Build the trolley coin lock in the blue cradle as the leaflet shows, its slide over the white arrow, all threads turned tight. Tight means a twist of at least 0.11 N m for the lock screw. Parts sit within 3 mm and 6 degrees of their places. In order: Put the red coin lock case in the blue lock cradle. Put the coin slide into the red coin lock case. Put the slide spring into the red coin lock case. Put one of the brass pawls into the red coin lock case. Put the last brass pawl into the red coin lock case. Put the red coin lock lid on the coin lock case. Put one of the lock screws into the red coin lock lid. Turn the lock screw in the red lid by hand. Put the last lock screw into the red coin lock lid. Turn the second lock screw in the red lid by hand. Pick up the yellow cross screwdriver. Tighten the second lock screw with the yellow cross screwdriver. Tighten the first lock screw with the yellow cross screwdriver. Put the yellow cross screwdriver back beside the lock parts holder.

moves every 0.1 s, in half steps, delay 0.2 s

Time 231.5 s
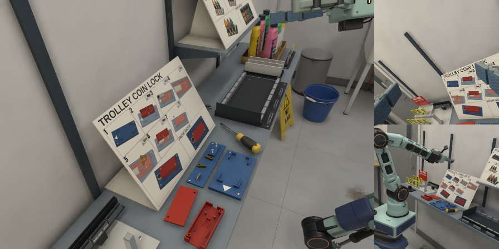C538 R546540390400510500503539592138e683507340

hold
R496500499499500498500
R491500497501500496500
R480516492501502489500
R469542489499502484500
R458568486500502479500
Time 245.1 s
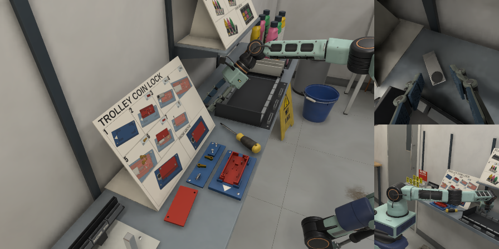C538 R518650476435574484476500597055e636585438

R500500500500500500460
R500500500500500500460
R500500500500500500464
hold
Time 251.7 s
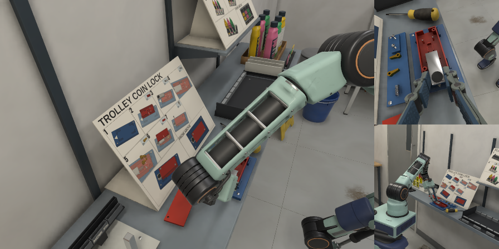C538 R522645366533574559588499452027e570550354

hold
R500492500
R500476500
R495468504498498501500
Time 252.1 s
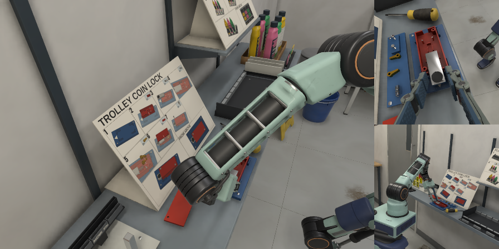C538 R522645366533574559587499451037e570549354

R486474509496498501500
R466484519491500505487
R442494529484498509500
R430504537482496510500
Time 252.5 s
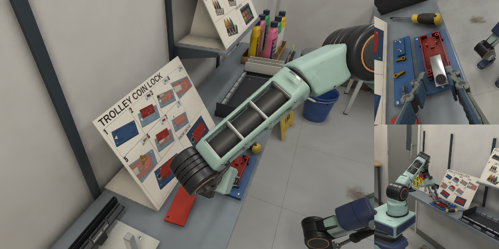C538 R520640367532575557588499452037e571547356

R429512540483496512500
R443520533485498511500
R467524523490498507500
R485520513
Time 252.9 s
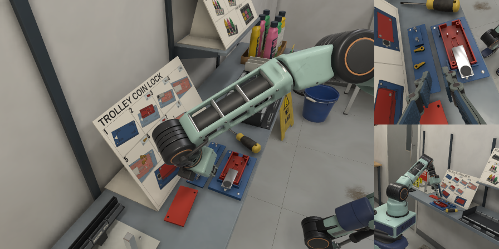C538 R505641375525585547589499454024e569554362

hold
hold
hold
R499506498500500500489
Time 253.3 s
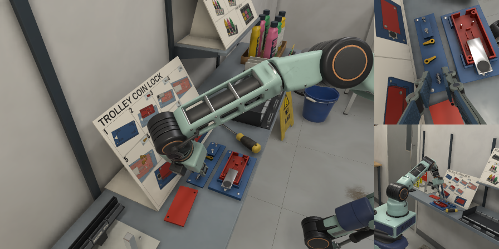C538 R502644378523587544589499454024e568555363

R499512498
R500516500
R501514502
R501512502
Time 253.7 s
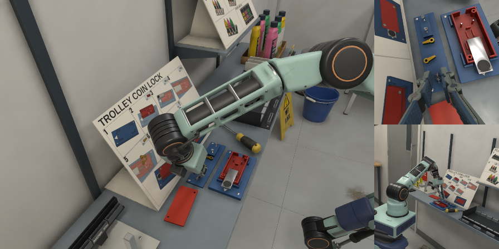C538 R502646377523587544589500454013e568556363

R501512502
R501508502
hold
R501502502500498500487
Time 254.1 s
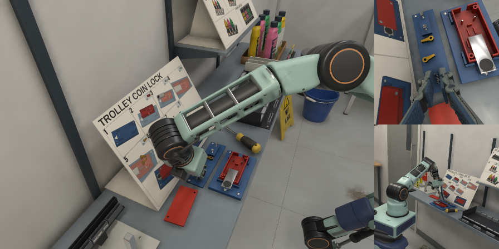C538 R503648378523587545589500454013e567557363

hold
R501502502500500500500
R500502500
hold
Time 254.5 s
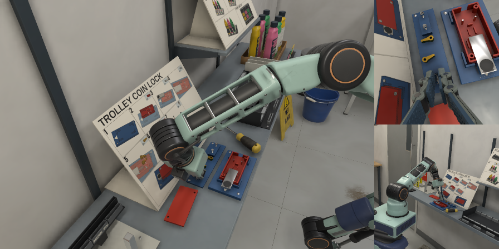C538 R503648378523587545589500455009e568557363

hold
R500494500
R502480499
R511462503
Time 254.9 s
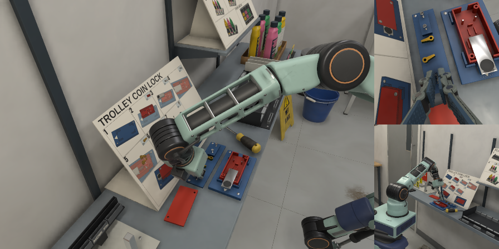C538 R503648378523587545589500455008e568557363

R528452508
R545452511498500501500
R563458513498500501500
R574472514
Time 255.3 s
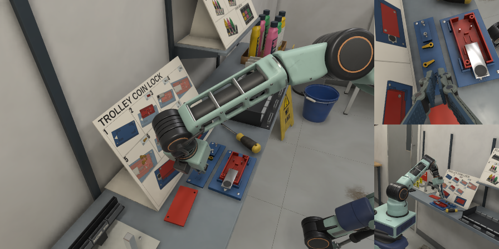C538 R507640379522587545589500455008e573546366

R581490516
R576506515
R564516515
R543522509
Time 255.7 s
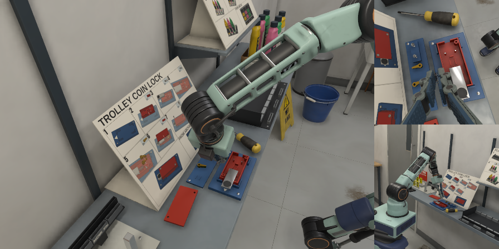C538 R523635382521587544590501456008e585532370

R523526507
R509518503
hold
hold
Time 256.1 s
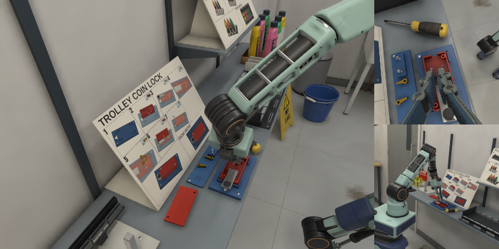C538 R532640384522587544589500455008e587530372

hold
R498506501502500499500
R497514499
R499516498
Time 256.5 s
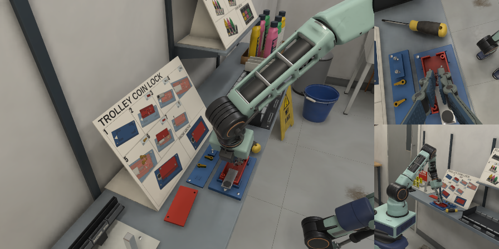C538 R532641384522587544589500455008e587530372

R500514500
R500514500
R500514500
R500510500
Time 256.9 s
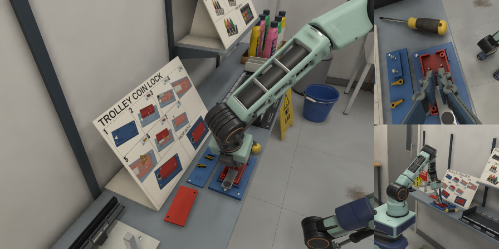C538 R532644384523587545589500455008e585532371

hold
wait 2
R501500502
hold
hold
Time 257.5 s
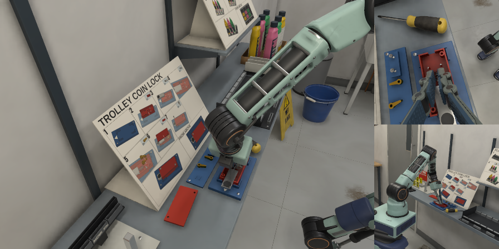C538 R532645384522587545589500455008e585532372

hold
R500502500499500498510
R500502500499500498507
R500502500500500500500
hold
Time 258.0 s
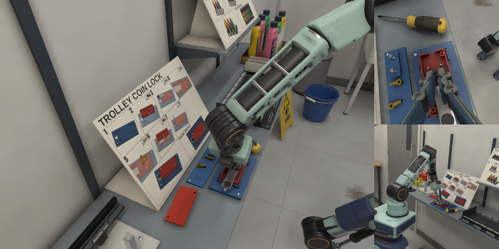C538 R532645384523587545589499455015e584533372

R502494499
R500482500
R500476500497494499500
R501478502492486494500
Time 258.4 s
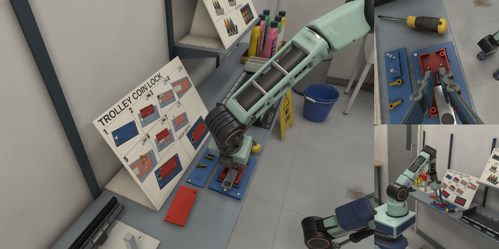C538 R532644384523587545589500455015e585532371

R497482503489478491507
R489482504484472490500
R482486504484468490500
R478494505484468490500
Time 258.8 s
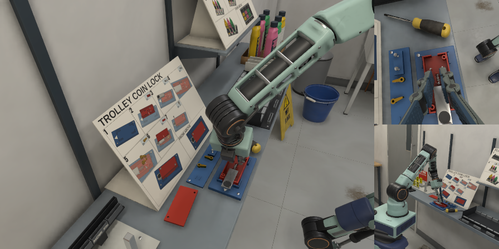C538 R531640385521588542594493467021e588530374

R476500504484466490500
R477500505483466493500e503512530
R478502505484466495500
R479502507486466494500
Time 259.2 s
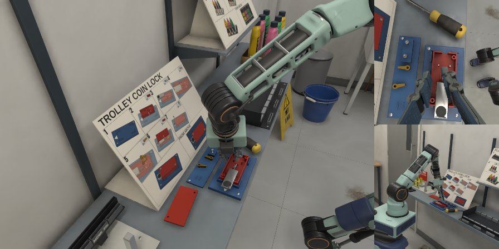C538 R526638385518592535598483493022e589531379

R478502503486466494500
R476504504486466494500
R477504505486466496500
R477502505486466496500
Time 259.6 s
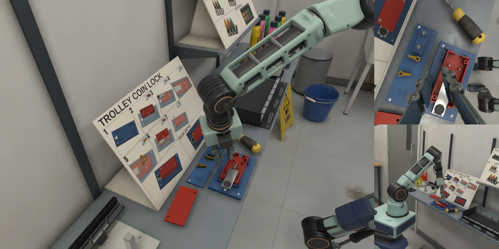C538 R521639386514595528595479521022e589535384

R478502505487466498500
R478504505487466498500
R478504505487466498500
R477502505487466500500
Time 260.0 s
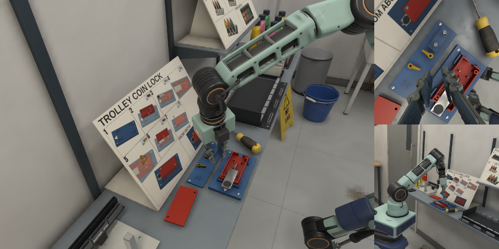C538 R516639387511597521586480548022e589538389

R477502505489464499500
R477502505489464499500
R476506504487464500500
R478506505488464502500
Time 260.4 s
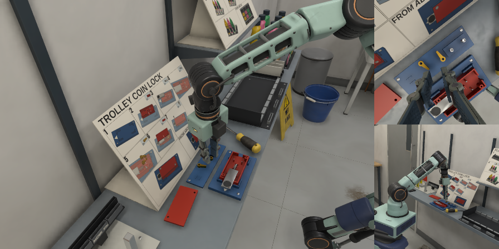C538 R511640389507599514569485571022e588542393

R480506504490464503500
R478508505490464503500
R483512505490466503500
R489516504490468503500
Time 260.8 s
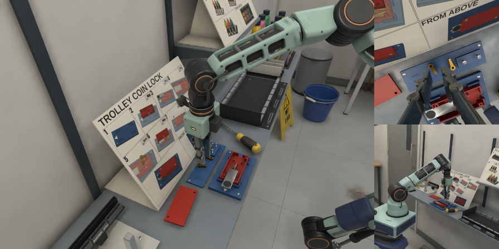C538 R506641389504600507547492588022e587547397

R494516502493472504500
R498514501495478504500
R501510502496486501500
R500504500
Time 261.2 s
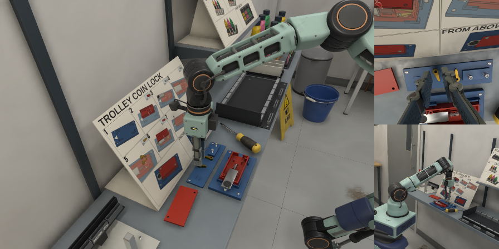C538 R504644390500600501526499597022e588551401

hold
hold
hold
R497504499
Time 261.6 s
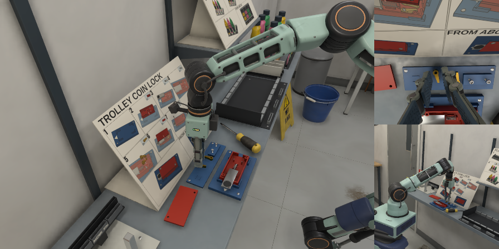C538 R504645390500600500522500598022e588551402

R497508499500502500500
R499510498
R499510498
R499510498
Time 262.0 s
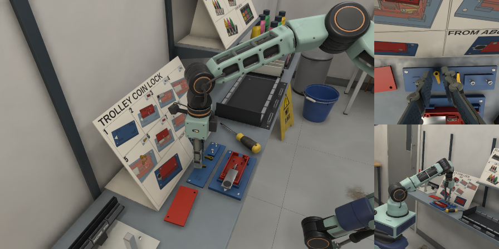C538 R504647390500600500523500597022e588552402

R500510500
hold
hold
R500500500500500500478
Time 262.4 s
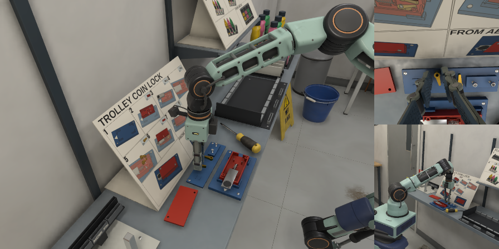C538 R504648390500600500523500597022e587553402

hold
hold
hold
hold
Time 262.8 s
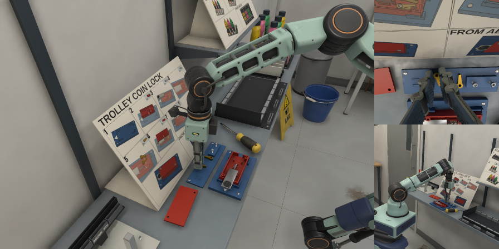C538 R504648390500600500523500597011e587553402

hold
hold
R500490500500494500500
R502478499500488500500
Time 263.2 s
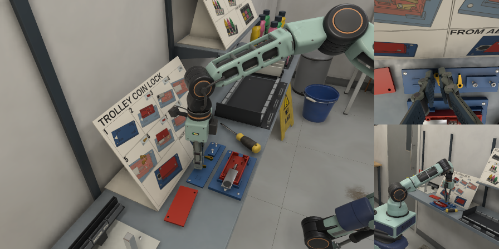C538 R504648390500600500523500597011e587553402

R511470501500480500500
R519472500500472500500
R528476502500466500500
R534480502500464500500
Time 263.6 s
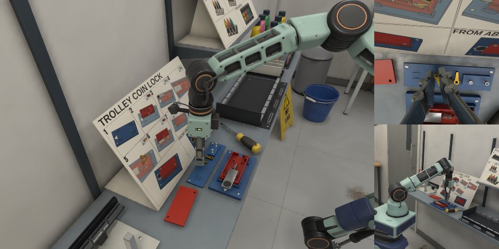C538 R506643390500600500508500600011e590550403

R539482502499464498500e535486523
R539484502499466498500
R537484505499466498500
R538482507499464498500
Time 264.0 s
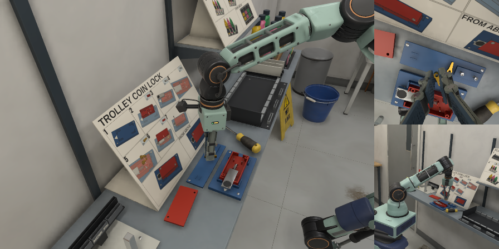C538 R514639390500600500481500598011e598546407

R540486506499466498500
R541492504499466498500
R541500504500464500500
R540508500500466500500
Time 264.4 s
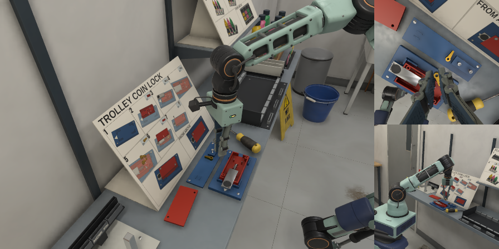C538 R523636392500600500455500589011e606542411

R535516499499468498500
R529520499499470498500
R516520499499478498500
R506516498500486500500
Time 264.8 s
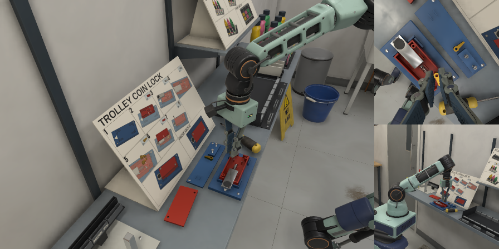C538 R531639392500600500434500575011e612542414

hold
R501502502500498500500
hold
hold
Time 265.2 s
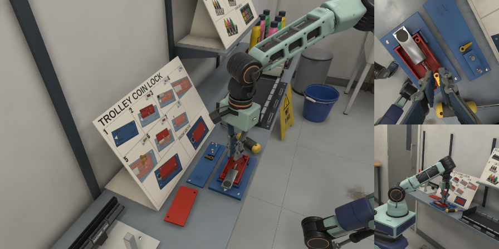C538 R531641392500600500429500570011e612543415

R502504499500502500500
R502508499500504500500
R500508500
R500508500499502498500
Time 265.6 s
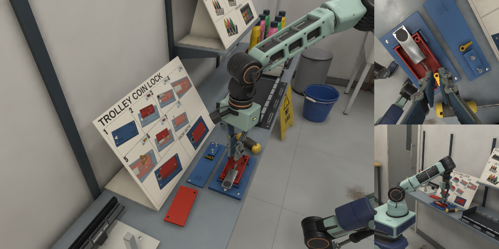C538 R532642392500600500430500571011e612543415

R500508500
R500508500
hold
hold
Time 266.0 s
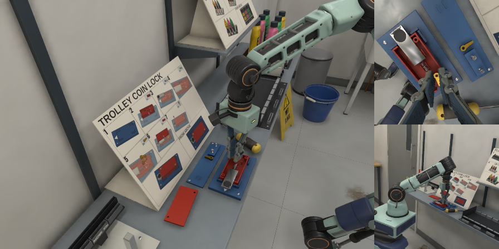C538 R532643392501600500431501572011e611544416

R500502500500500500510
R500502500500500500506
hold
R500502500
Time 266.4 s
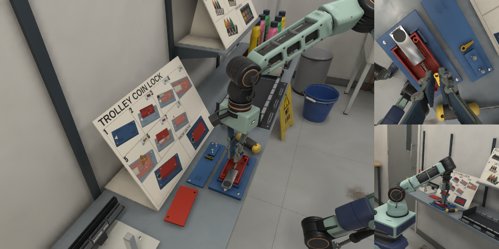C538 R532643391501600500431501572016e611544416

R500500500
R498490501500496500500
R494478502500492500509
R481476506500488500500
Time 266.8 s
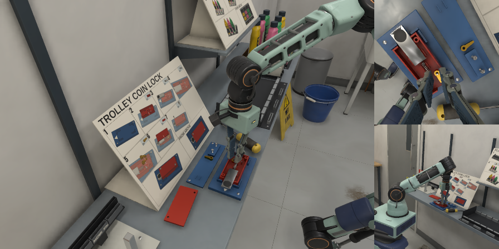C538 R532643392501600500430501571017e611544415

R464480513501482502522
R445490520500474500500
R434498523500470500500
R436514523500470500500
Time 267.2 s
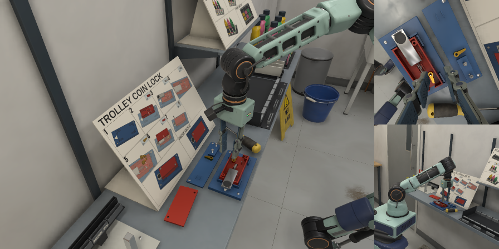C538 R524638394500600500421501561041e607546415

R445526520501472502500
R466530513503480501500
R485526505503486501500
R496514501
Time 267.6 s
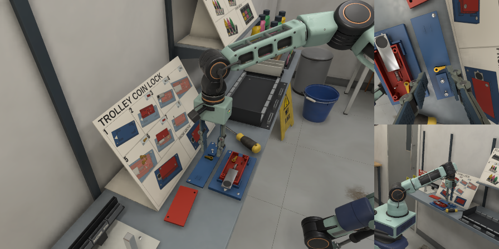C538 R513643398501600499410501544041e598555413

R500506500
hold
R500500500
hold
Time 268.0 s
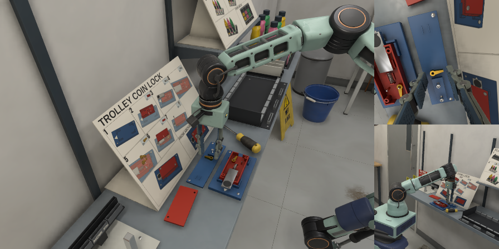C538 R512645398500600500409500541040e597556413

R500504500
R500508500
R500512500
R499510498
R499510498
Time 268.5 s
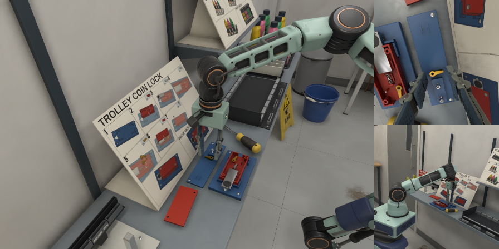C538 R512646398500600500409500541041e597557414

R500510500
hold
hold
R500498500498500501460
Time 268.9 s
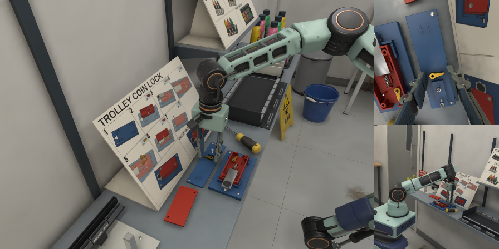C538 R512648398501600500409500541041e597558414

hold
hold
hold
hold
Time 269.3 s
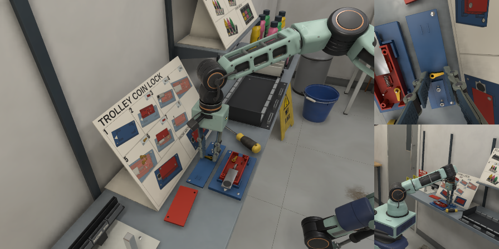C538 R512648398500600499409501541029e597558414

hold
hold
R500492500500506500500e501502502
R500482500500512500500
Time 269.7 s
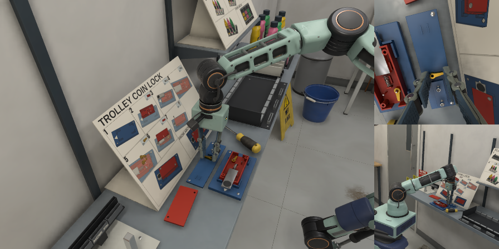C538 R512648398500600499409501541028e597558414

R502474499500518500500
R504472499500526500500
R511474496500532500500
R518476492500536500500
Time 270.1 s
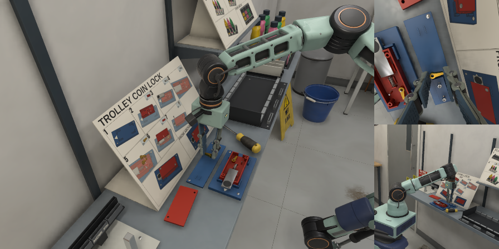C538 R513643398500600499416500553028e598555414

R524478490500536500500
R528484489499536498500
R529488491499536498500
R529490491500536500500
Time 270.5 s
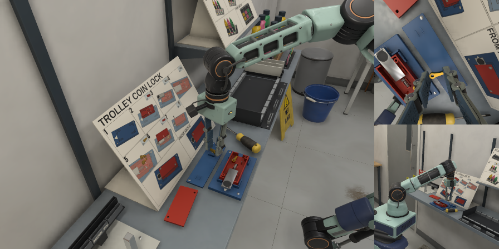C538 R518638396500600500433500575028e602549413

R532490494500536500500
R532490496498536501500
R532494496498534501500
R531498492499534498500
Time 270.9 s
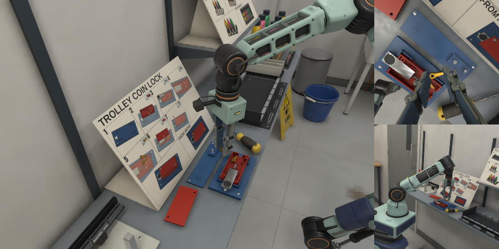C538 R524636395499600500457500590028e608542412

R531502492499536498500
R530502490500536500500
R532504490500534500500e522480495
R530506490499534498500
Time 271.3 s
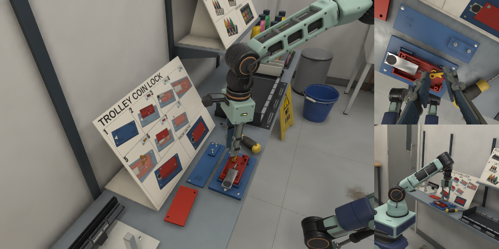C538 R531636393499600500483500598028e613536411

R525510492499534498500
R521514493500530500500
R511516496500522500500
R504514499500514500500
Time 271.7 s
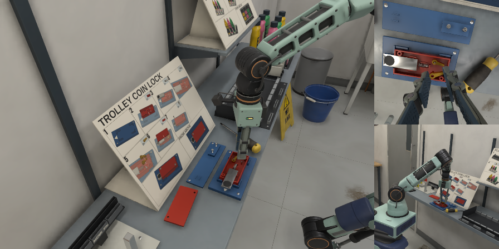C538 R537639391500600500508500600028e616532409

R500508500500508500500
hold
hold
R500500500
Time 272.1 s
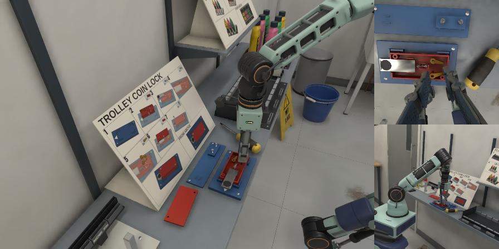C538 R538640391500600500515500599028e616532408

hold
R500504500
R500506500
R500508500499500498500
R500508500
R500508500
